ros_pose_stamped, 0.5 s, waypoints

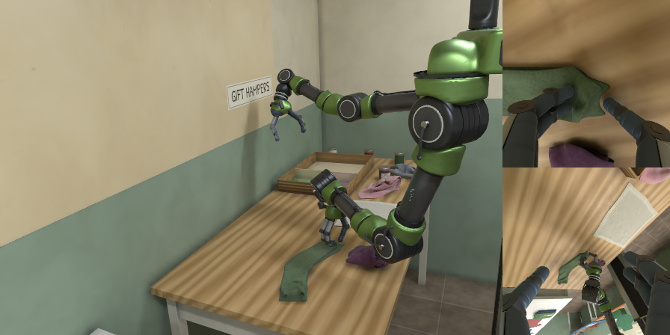R 713 -335 1133, -42 22 -88, -76 -61 21, 100, tips 0 -59 146, 12 57 147, -12 58 147. L 449 -92 800, 6 12 -99, -45 -89 -13, 40, tips 0 31 145, 12 -25 146, -12 -27 146. Base. Camera 20 1164 1500, 49 -82 -29, -87 -49 -8
right_pose: {position: {x: 0.7133, y: -0.3348, z: 1.1327}, orientation: {x: -0.864, y: 0.440, z: 0.244, w: 0.005}}
right_gripper: {position: 0.0998}
right_thumb: {thumb_x: 0.0000, thumb_y: -0.0594, thumb_z: 0.1457}
right_index: {index_x: 0.0115, index_y: 0.0574, index_z: 0.1469}
right_middle: {middle_x: -0.0115, middle_y: 0.0576, middle_z: 0.1469}
left_pose: {position: {x: 0.4488, y: -0.0920, z: 0.8002}, orientation: {x: -0.971, y: 0.230, z: -0.017, w: 0.064}}
left_gripper: {position: 0.0399}
left_thumb: {thumb_x: 0.0000, thumb_y: 0.0313, thumb_z: 0.1448}
left_index: {index_x: 0.0115, index_y: -0.0250, index_z: 0.1464}
left_middle: {middle_x: -0.0115, middle_y: -0.0265, middle_z: 0.1462}
base: {forward: 0.0000, left: 0.0000, turn_left: 0.000}

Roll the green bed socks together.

right_pose: {position: {x: 0.7133, y: -0.3347, z: 1.1328}, orientation: {x: -0.864, y: 0.440, z: 0.244, w: 0.004}}
right_gripper: {position: 0.1002}
right_thumb: {thumb_x: 0.0000, thumb_y: -0.0598, thumb_z: 0.1455}
right_index: {index_x: 0.0115, index_y: 0.0578, index_z: 0.1469}
right_middle: {middle_x: -0.0115, middle_y: 0.0579, middle_z: 0.1468}
left_pose: {position: {x: 0.4528, y: -0.0825, z: 0.7968}, orientation: {x: -0.968, y: 0.229, z: -0.024, w: 0.103}}
left_gripper: {position: 0.0322}
left_thumb: {thumb_x: 0.0000, thumb_y: 0.0318, thumb_z: 0.1457}
left_index: {index_x: 0.0115, index_y: -0.0157, index_z: 0.1464}
left_middle: {middle_x: -0.0115, middle_y: -0.0191, middle_z: 0.1462}
